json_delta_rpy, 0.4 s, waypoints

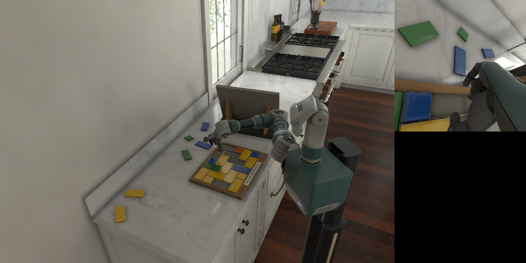R 252 -569 66, -15 -3 -99, 26 -96 -2, 33, tips 16 14 109, 15 80 110, 6 44 74, -10 40 65, -21 39 60. Base. Camera 660 753 1110, -19 -81 -55, -96 27 -6

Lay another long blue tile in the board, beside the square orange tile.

{"arm": {"position": {"x": 17.5, "y": -53.7, "z": -0.4}, "rotation": {"roll": 0.9, "pitch": -3.4, "yaw": -25.5}, "grip": 0.34, "thumb": {"thumb_x": -0.1, "thumb_y": -0.1, "thumb_z": 0.0}, "index": {"index_x": 0.0, "index_y": -0.1, "index_z": 0.0}, "middle": {"middle_x": 0.0, "middle_y": 0.0, "middle_z": 0.1}, "ring": {"ring_x": 0.0, "ring_y": 0.0, "ring_z": 0.8}, "little": {"little_x": 0.4, "little_y": 0.0, "little_z": 0.0}}}
